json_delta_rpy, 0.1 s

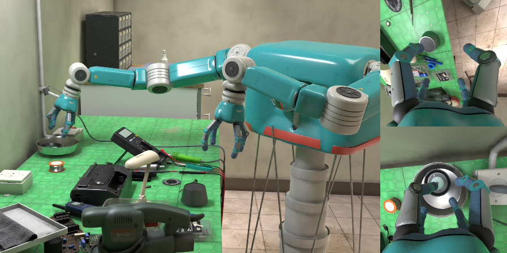R 552 -698 87, 33 -19 -92, -94 6 -35, 35, tips 0 -24 123, 37 0 123, 0 24 123, -61 0 123. L 452 29 168, 13 -9 -99, -96 25 -15, 96, tips 0 54 123, 54 0 123, 0 -55 123, -54 0 123. Camera 1438 967 572, -66 -71 -25, -74 67 2

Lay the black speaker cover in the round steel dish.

{"right": {"position": {"x": -0.2, "y": 0.2, "z": 1.5}, "grip": 0.28}}
